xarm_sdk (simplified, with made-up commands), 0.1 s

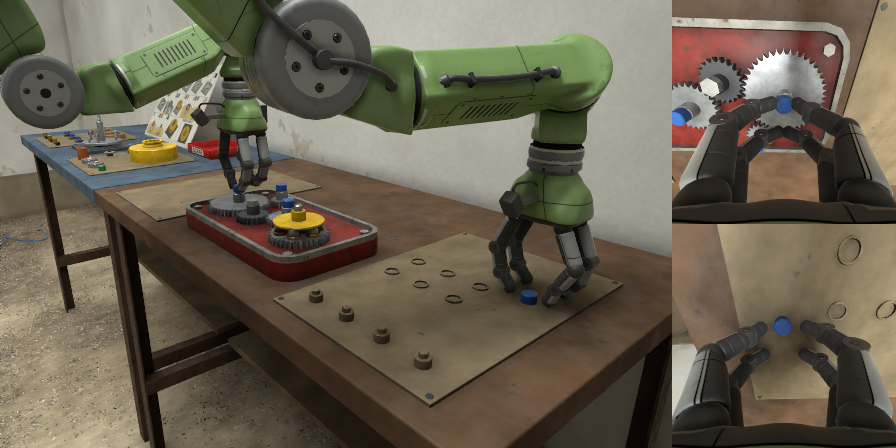R 543 -330 800, 0 0 -100, -1 100 0, 36, tips 18 -26 146, 18 26 147, -18 25 146, -18 -25 146. L 409 176 859, 0 0 -100, 0 100 0, 14, tips 18 15 146, 18 -15 146, -18 -7 143, -18 6 142. Base. Camera -15 -624 1082, 59 74 -32, 78 -62 -1
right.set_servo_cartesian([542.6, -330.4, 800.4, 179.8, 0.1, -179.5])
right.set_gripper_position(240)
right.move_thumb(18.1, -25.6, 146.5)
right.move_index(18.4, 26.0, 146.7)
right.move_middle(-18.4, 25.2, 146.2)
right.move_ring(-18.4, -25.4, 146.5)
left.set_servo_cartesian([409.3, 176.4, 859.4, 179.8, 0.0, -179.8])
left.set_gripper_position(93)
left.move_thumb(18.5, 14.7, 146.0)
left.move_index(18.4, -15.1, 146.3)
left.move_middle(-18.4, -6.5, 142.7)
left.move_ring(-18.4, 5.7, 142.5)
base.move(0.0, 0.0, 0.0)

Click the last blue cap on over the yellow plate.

right.set_servo_cartesian([542.6, -330.9, 799.5, 179.8, 0.2, -179.5])
right.set_gripper_position(218)
right.move_thumb(18.1, -23.6, 146.5)
right.move_index(18.4, 23.0, 146.7)
right.move_middle(-18.4, 23.2, 146.2)
right.move_ring(-18.4, -22.4, 146.5)
left.set_servo_cartesian([409.1, 175.9, 853.9, 179.7, 0.0, -179.8])
left.set_gripper_position(3)
left.move_thumb(18.5, 3.6, 141.4)
left.move_index(18.4, 0.1, 139.8)
left.move_middle(-18.4, -0.9, 140.3)
left.move_ring(-18.4, 0.6, 140.5)
